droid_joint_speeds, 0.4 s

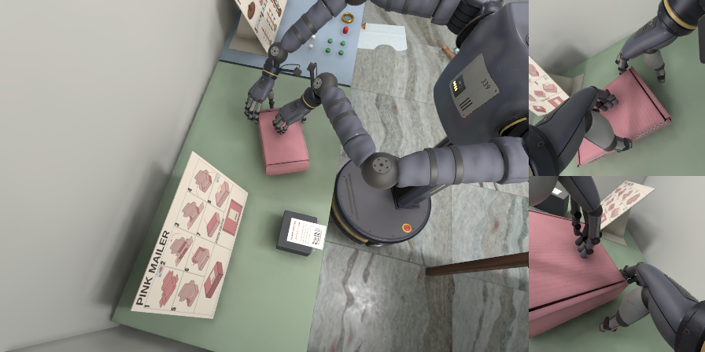R joints 84 33 -127 58 0 29 99, 657 -184 49, 1 27 -96, 67 72 20, 92, tips 15 -7 124, 22 99 125, 4 101 125, -12 102 122, -27 100 105. L joints 71 -1 -88 75 40 -84 84, 559 -102 95, -11 -1 -99, -99 -10 11, 74, tips 15 -3 125, 21 -92 125, 4 -92 125, -12 -91 122, -27 -89 109. Torso joints 690. Base. Camera 696 470 973, -3 -38 -92, -100 6 1

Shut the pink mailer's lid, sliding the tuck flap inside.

[-0.01, -0.02, 0.00, -0.04, 0.00, 0.02, 0.00, 0.04, 0.000, 0.000, 0.000, 0.000, 0.000, 0.000, 0.000, 0.000, 0.000, 0.000, 0.000, 0.000, 0.000, 0.000, 0.000, 0.00, -0.07, 0.07, -0.35, 0.10, 0.16, -0.24, 0.15, -0.001, 0.008, -0.001, -0.002, -0.008, -0.001, -0.002, -0.011, 0.001, 0.000, -0.007, 0.000, -0.001, -0.006, -0.004, 0.000, 0.000, 0.000, 0.000]
